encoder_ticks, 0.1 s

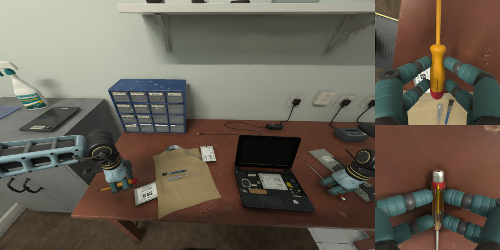R joints 89 75 -122 56 110 -63 -123, 408 -630 -8, 0 0 -100, -16 99 0, 9, tips 19 -12 108, 19 13 108, -19 12 108, -19 -12 108. L joints 115 66 -127 126 -91 73 75, 381 247 86, 1 0 -100, 96 30 0, 13, tips 19 15 130, 19 -14 131, -19 -17 131, -19 17 131. Torso joints 616. Base. Camera 138 0 580, 77 1 -63, 2 -100 0
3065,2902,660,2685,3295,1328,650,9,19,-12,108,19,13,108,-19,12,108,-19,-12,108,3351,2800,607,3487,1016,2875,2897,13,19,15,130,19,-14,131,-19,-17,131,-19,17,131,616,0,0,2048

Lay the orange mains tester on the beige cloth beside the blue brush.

3070,2904,661,2687,3291,1324,652,0,19,-7,105,19,5,103,-19,5,103,-19,-5,104,3352,2800,607,3487,1016,2875,2897,0,19,3,126,19,4,122,-19,4,122,-19,-2,123,616,0,0,2048
